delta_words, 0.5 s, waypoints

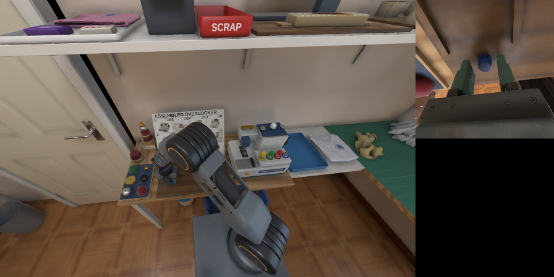R -206 708 353, 0 100 0, 99 0 12, 39. Base. Camera 749, 0 73 68, 100 0 0

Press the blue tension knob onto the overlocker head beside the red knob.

R down 17 tipaway 0 B500500500
